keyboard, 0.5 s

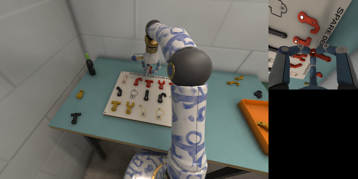R 87 468 553, 0 100 1, 33 -1 94, 17, tips 0 -17 131, 15 8 131, -15 8 131. Base. Camera 1509, 0 74 67, 100 0 0

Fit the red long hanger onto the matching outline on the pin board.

> a125 f12 s25 q6 x15
